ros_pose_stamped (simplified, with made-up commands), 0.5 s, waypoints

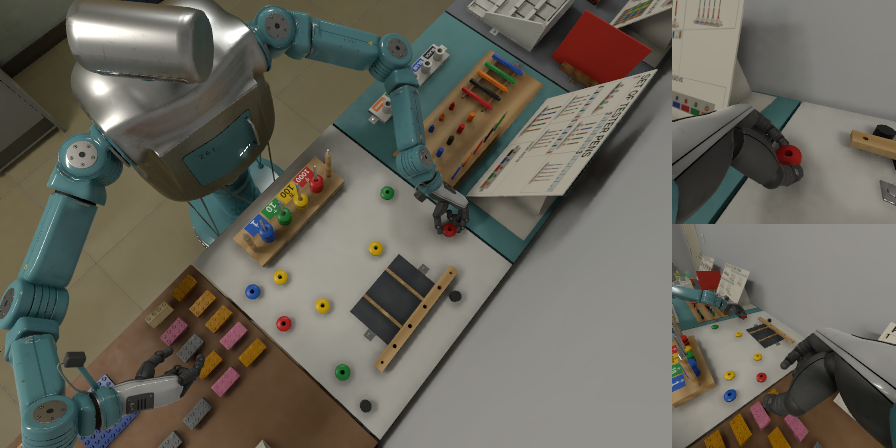R 521 -342 1073, -33 47 -82, 82 58 0, 28, tips 15 17 124, 15 77 126, 6 43 74. L 684 312 835, 50 -40 -77, -63 -78 0, 19, tips 16 -23 124, 15 -71 125, 7 -44 70. Base. Camera 709 -135 1882, -22 21 -95, 68 73 1
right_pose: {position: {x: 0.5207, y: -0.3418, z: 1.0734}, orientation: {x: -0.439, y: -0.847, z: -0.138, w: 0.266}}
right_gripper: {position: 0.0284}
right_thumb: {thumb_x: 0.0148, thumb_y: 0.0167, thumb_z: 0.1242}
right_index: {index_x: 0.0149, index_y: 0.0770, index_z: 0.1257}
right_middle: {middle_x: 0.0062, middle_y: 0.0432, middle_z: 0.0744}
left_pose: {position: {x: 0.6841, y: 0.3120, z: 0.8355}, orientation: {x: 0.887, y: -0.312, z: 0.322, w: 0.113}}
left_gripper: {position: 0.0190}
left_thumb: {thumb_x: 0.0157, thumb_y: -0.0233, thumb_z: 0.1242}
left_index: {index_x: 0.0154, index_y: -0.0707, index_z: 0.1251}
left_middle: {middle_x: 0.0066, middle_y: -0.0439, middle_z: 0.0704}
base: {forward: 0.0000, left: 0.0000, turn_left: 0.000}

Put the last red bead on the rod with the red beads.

right_pose: {position: {x: 0.5208, y: -0.3417, z: 1.0733}, orientation: {x: -0.439, y: -0.847, z: -0.138, w: 0.266}}
right_gripper: {position: 0.0287}
right_thumb: {thumb_x: 0.0149, thumb_y: 0.0166, thumb_z: 0.1242}
right_middle: {middle_x: 0.0061, middle_y: 0.0432, middle_z: 0.0746}
left_pose: {position: {x: 0.6617, y: 0.3003, z: 0.8882}, orientation: {x: 0.861, y: -0.376, z: 0.314, w: 0.136}}
left_gripper: {position: 0.0047}
left_thumb: {thumb_x: 0.0158, thumb_y: -0.0274, thumb_z: 0.1241}
left_index: {index_x: 0.0155, index_y: -0.0666, index_z: 0.1250}
left_middle: {middle_x: 0.0066, middle_y: -0.0440, middle_z: 0.0662}
